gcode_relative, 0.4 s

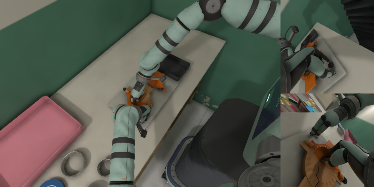R 502 68 29, 6 2 -100, 0 100 2, 0, tips 11 35 104, 18 38 104, 3 41 104. L 419 122 26, -1 1 -100, -2 100 1, 18, tips 12 -18 104, 13 -60 106, 5 -37 62. Base. Camera 251 357 678, 34 -42 -84, -81 -59 -3

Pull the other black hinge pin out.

T1 G91 G1 X0.0 Y0.0 Z0.0 A0.0 B0.0 C0.0 S0.1
T2 G91 G1 X9.5 Y3.6 Z24.4 A-0.1 B-1.6 C0.0 S18.4
